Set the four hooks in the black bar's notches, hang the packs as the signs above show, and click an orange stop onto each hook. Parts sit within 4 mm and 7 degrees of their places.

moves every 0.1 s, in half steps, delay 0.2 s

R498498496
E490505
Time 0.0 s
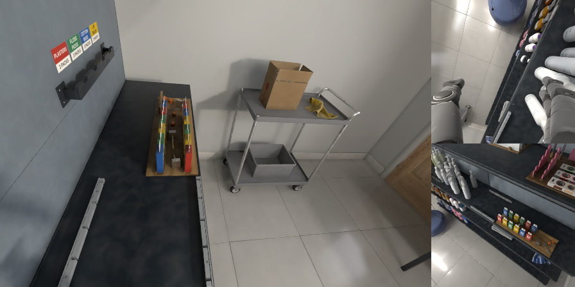C539 R565578227501600500410500456152t500408677i515590678m485590678e669484179

E465517
R500496497 E432533
E402547
E386555
E389554
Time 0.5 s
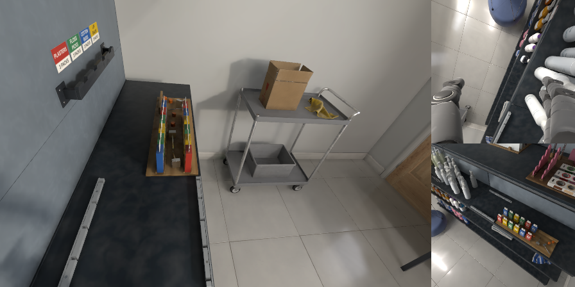C539 R565578227501600499410500456152t500408677i515590678m485590678e669484179

E411543
E446526
hold
hold
hold
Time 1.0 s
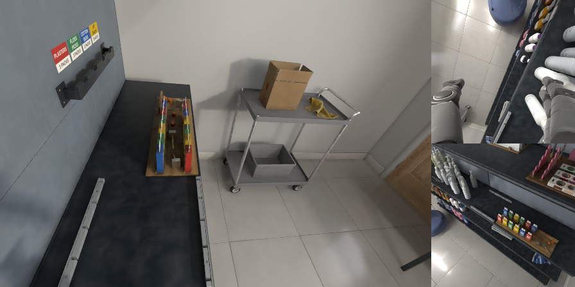C539 R565578227501600499410500456152t500408677i515590678m485590678e669484179

hold
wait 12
B500498501
B501496502
B502494503
B503491505
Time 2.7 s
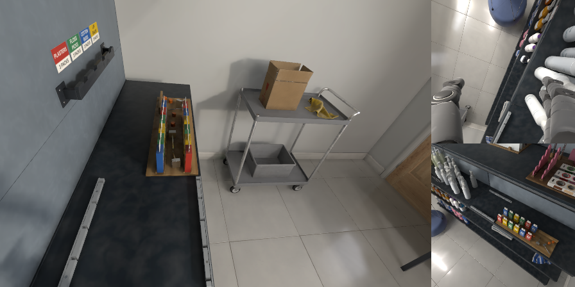C539 R565578227501600499410500456152t500408677i515590678m485590678e669484179

B503488506
B503485508
B504482509
B505480510
B506478511
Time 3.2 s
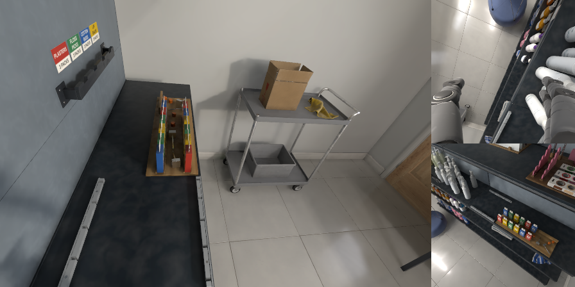C539 R566578229501600499411500454152t500408677i515590678m485590678e671484183

B507475513
B508472514
B508470515
B508468517
B509465518
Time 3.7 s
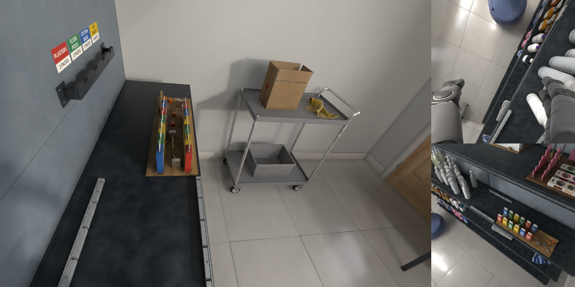C539 R568578234501600500413500450152t500408677i515590678m485590678e675484193

B510463519
B510461520
B511459521
B512456522
B512455523
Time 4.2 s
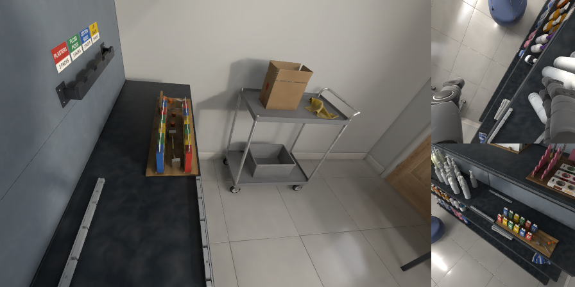C539 R571578242501600500417500444152t500408677i515590678m485590678e680484208

B513452524
B513451525
B513449526
B514448527
B515446528
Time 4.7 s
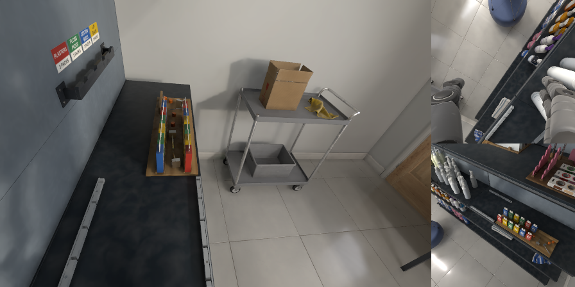C539 R574578251501600500422500438152t500408677i515590678m485590678e685484228

B516444528
B516443529
B516441530
B516440530
B517439531
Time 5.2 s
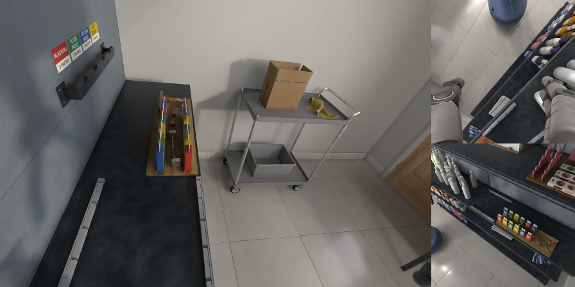C539 R576578263501600500429500430152t500408677i515590678m485590678e689484253

B517439532
B517438532
B518436533
B518435533
B518436533
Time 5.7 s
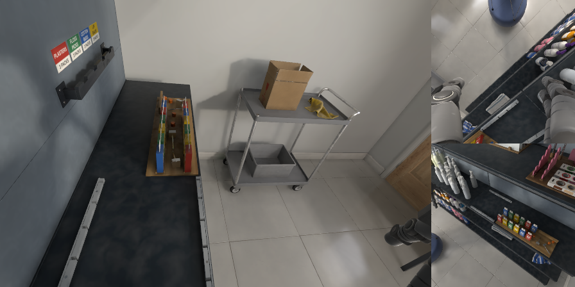C539 R577578277501600500438500422152t500408677i515590678m485590678e690484280

B518434534
B518434534
B519434534
B519434534
B518434534
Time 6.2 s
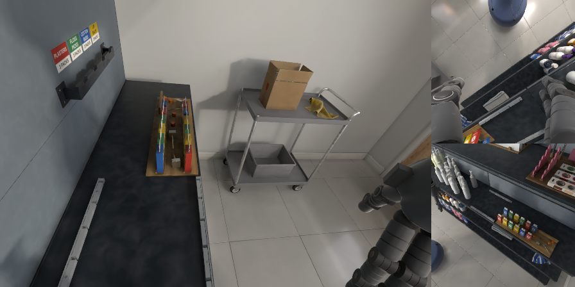C539 R576578293501600500449500414152t500408677i515590678m485590678e688484309

B518434533
B519433534
R501498498 B519434534
B518434534
B518435533
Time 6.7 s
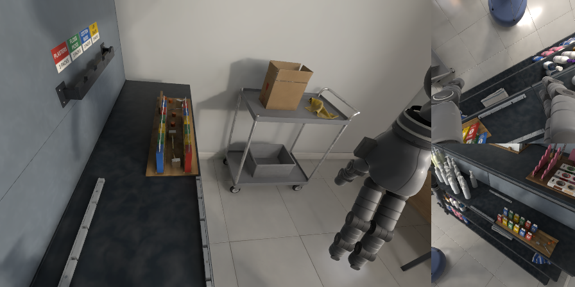C539 R573578308501600500461500408152t500408677i515590678m485590678e682484339

B518436533
B518437532
B518437532
B517438532
B517439532
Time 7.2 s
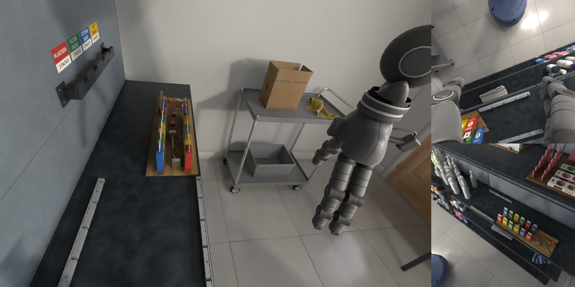C539 R568578321501600500471500404152t500408677i515590678m485590678e672484366

B517439531
B516442529
B515443529
B515444529
B515446528
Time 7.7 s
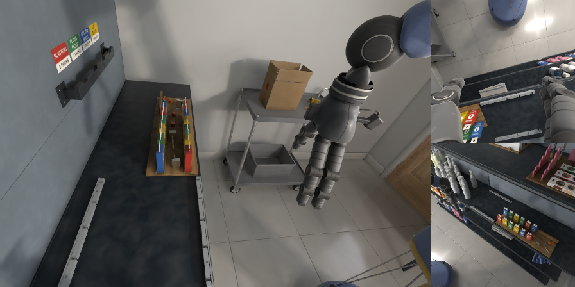C539 R561578335501600500484500401152t500408677i515590678m485590678e660484391

B515447527
B514448526
B513450525
B513452525
B513454524
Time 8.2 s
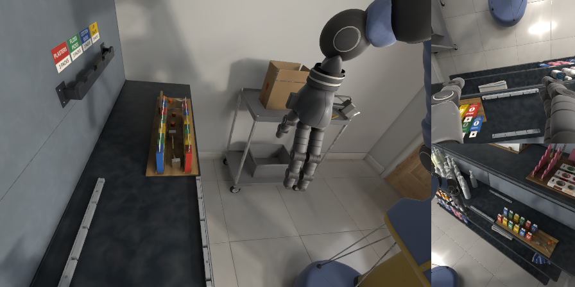C539 R554578345501600500495500400152t500408677i515590678m485590678e647484412

B512456523
B511458522
B511460520
B510462519
B509464519
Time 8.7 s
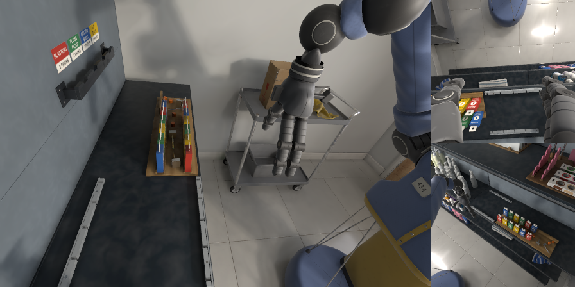C539 R548578353501600500504500400152t500408677i515590678m485590678e634484428

B509467517
B508469515
B507472514
B507474514
B507476512
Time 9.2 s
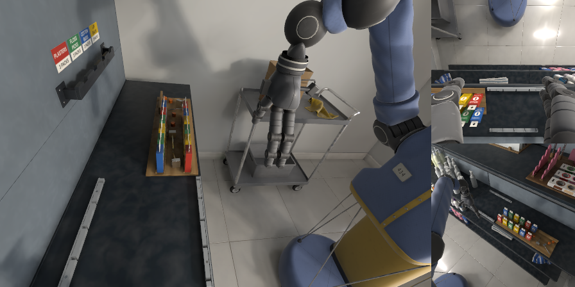C539 R543578359501600500510500401152t500408677i515590678m485590678e624484439

B506479511
B504482509
B504484508
B503487507
B503490506
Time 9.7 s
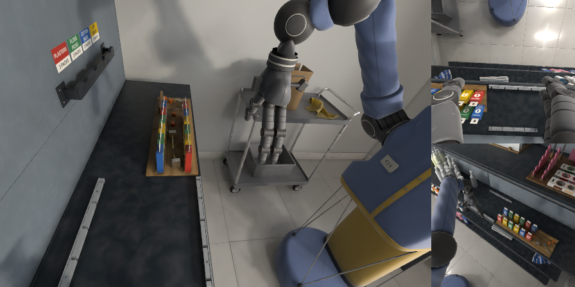C539 R539578363501600500515500401152t500408677i515590678m485590678e616484447

B502492504
B501494502
hold
hold
hold
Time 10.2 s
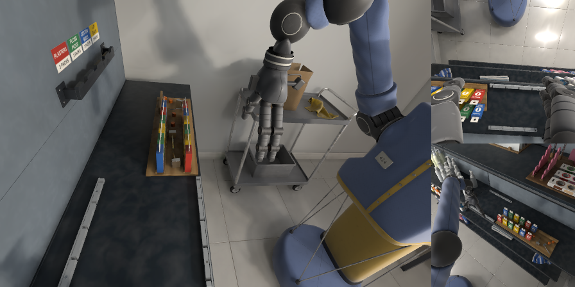C539 R537578364501600500516500401152t500408677i515590678m485590678e613484450

hold
hold
hold
hold
hold
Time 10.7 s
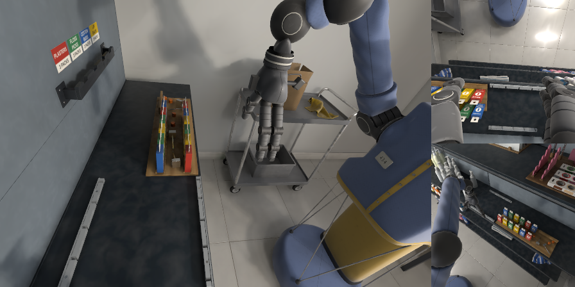C539 R537578364501600500516500401152t500408677i515590678m485590678e613484450

hold
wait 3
Re490498501
hold
Re486494504
Re485494504
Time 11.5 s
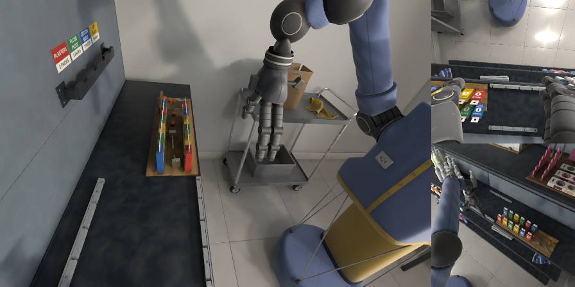C539 R537578364501600500516500401152t500408677i515590678m485590678e613484450

R503498497e485492504
R504502499e485494504
R502500499e485492506
Re483490507
Re481488507
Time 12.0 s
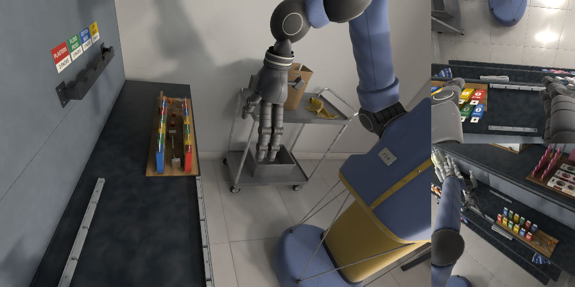C539 R538578364501600500517500401152t500408677i515590678m485590678e610481451

Re481488507
Re481488505
Re479486506
Re479484506
Re479484506
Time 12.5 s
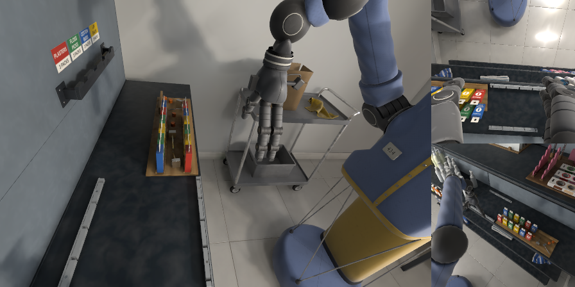C539 R537578365501600500516500401152t500408677i515590678m485590678e607477453

Re479484506
R501498498e477482506
Re476482504
Re476482504
Re476482504
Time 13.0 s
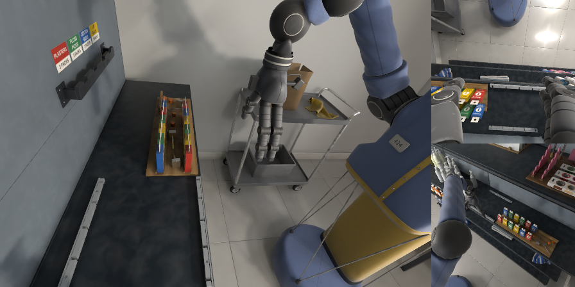C539 R537578364501600500517500401152t500408677i515590678m485590678e602471455

Re476482504
Re478482504
Re478482502
Re478482502
Re478484502
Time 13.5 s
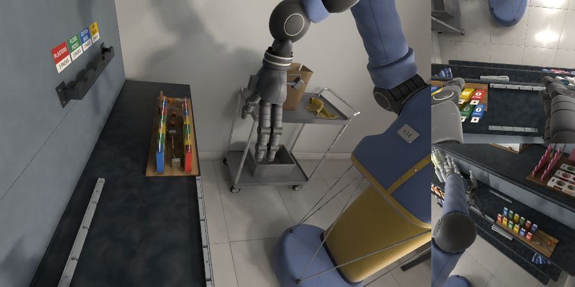C539 R537578364501600500516500401152t500408677i515590678m485590678e597465456

Re478484502
Re479484499
Re479484499
R501498498e479484499
Re479484499
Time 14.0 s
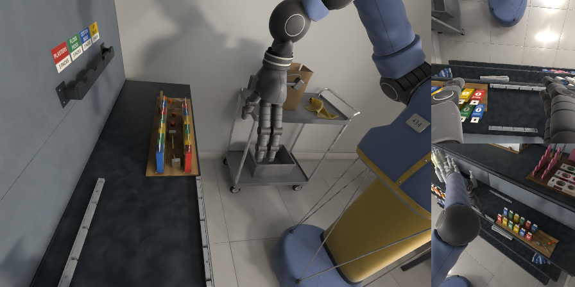C539 R537578364501600500517500401152t500408677i515590678m485590678e592459457

Re479484499
Re479484499
Re481484499
Re481484499
Re481484497
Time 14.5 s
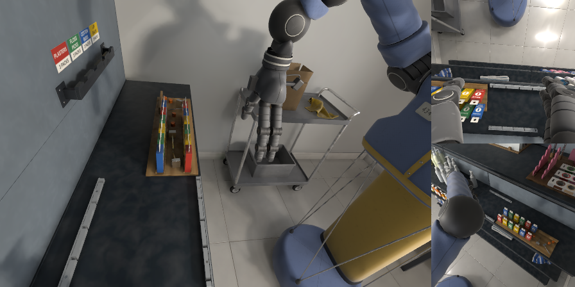C539 R537579364501600500517500401152t500408677i515590678m485590678e588453457

Re481486497
Re481486497
Re481486497
Re481486497
Re482486496
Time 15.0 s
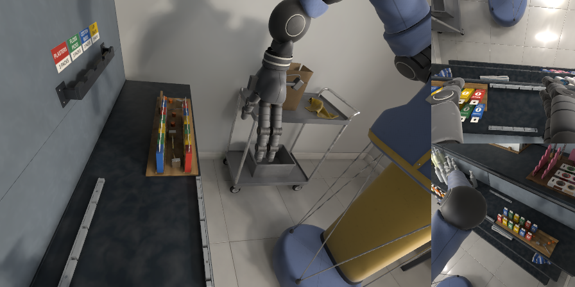C539 R537578364501600500517500401152t500408677i515590678m485590678e583448456

Re482488494
Re482488494
R501494498e482486494
Re482486494
Re484488494
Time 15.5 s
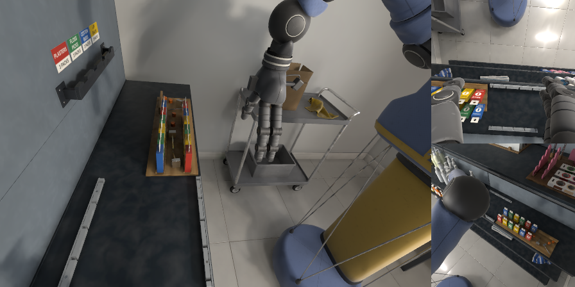C539 R537579364501600500517500401152t500408677i515590678m485590678e579443455

Re486492495
Re488494495
Re488494495
Re488494495
Re491496496
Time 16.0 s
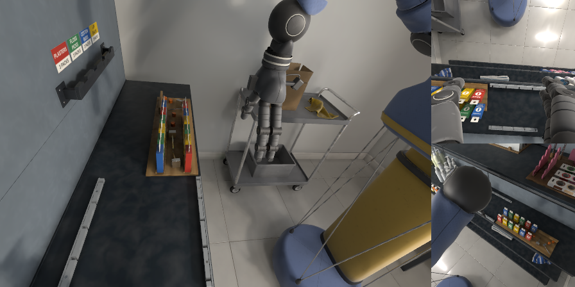C539 R537578364501600500517500401152t500408677i515590678m485590678e576438454

Re491498496
hold
Re493500496
Re493500496
hold
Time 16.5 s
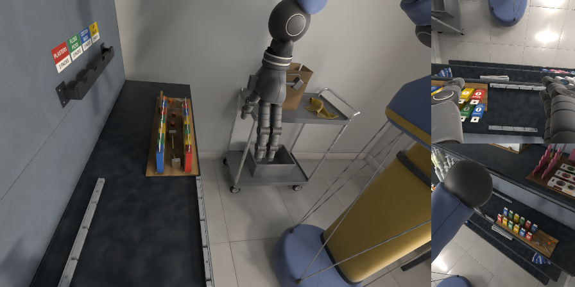C539 R537578364501600500517500401152t500408677i515590678m485590678e574436453

Re493502498
hold
hold
hold
hold
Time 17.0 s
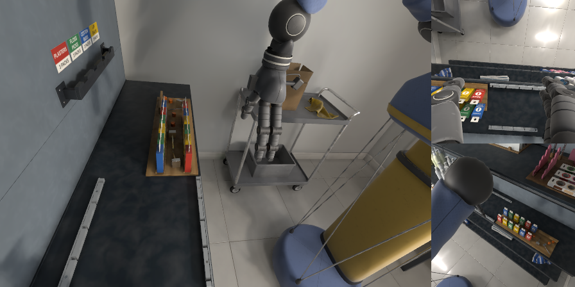C539 R537578364501600500517500401152t500408677i515590678m485590678e573435453

hold
R503500495499498502500t500501500i500499500m500499500
R498516484483482515500t500509500i500491500m500491500
R490536470466466528500t500512500i500488500m500488500
R473548468456464537500t500511500i500489500m500489500
R456554466453468541500t500509499i500490499m500490499e482586604
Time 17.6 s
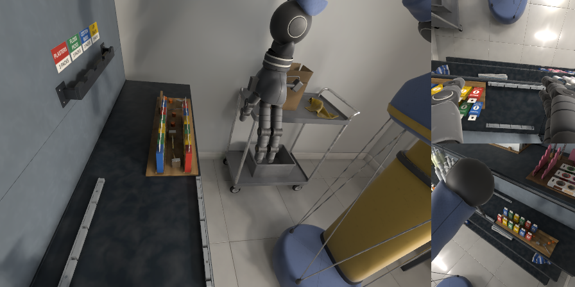C539 R537579364499600498519498402152t500409677i515589678m485589678e573436456

R450554468455476543500t500507500i500489500m500489500e481598594
R450550468458484546500t500506500i500489500m500489500e483608583
R453542471463494547500t500506500i500489500m500489500
R457538476465504547500t500507500i500489500m500489500
R459530484469514546500t500507500i500489500m500489500e487618543
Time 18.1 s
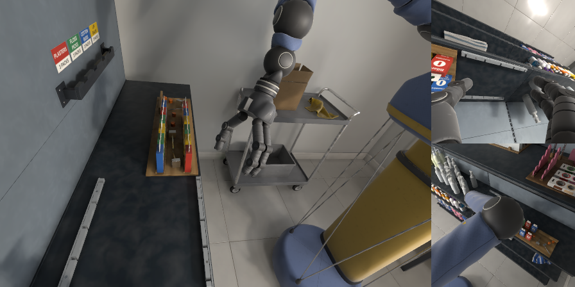C539 R525594353469584455552475418120t500426677i515569678m485569678e568456478

R463526491474522542500t500508500i500489500m500489500e486612518
R466520497479530537500t500508500i500488500m500488500e486602502
R471518499482536532500t500509500i500488497m500488497e486600485
R476518504489538530500t500509499i500488491m500488491
R483518513495540526500t500509499i500488485m500488485e495624489
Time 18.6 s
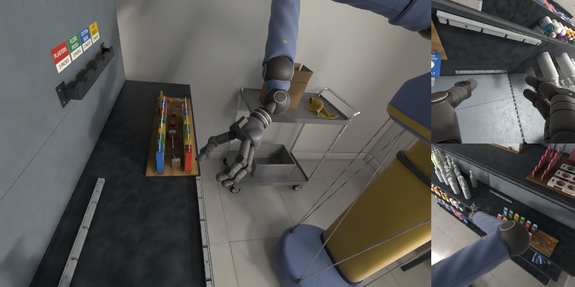C539 R512601348435553445550475417093t500437677i515553678m485553678e565484485

R488510518500542523500t500509500i500488485m500488485e499622490
R496510526506544521500t500512493i500489490m500489490e495584458
R503496520511542518500t500512489i500490496m500490496
R510488516514542515500t500512485i500491499m500491499
R511480520517540508500t500512488i500493500m500493500
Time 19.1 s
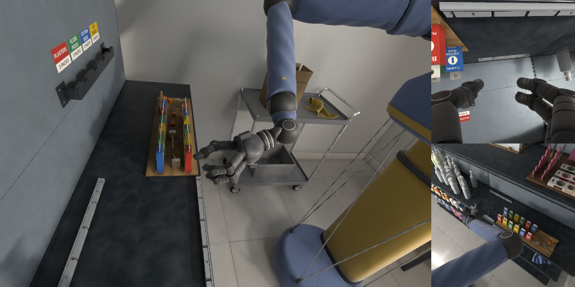C539 R506605353410535473522481404059t500451675i515533661m485533661e563510479

R508474523519536501500t500510493i500495500m500495500
R499474529517532495500t500507497i500495500m500495500
R496474530516528492500t500505499i500496500m500496500
R490476532517524485500t500505500
R486476533515522479500t500507500
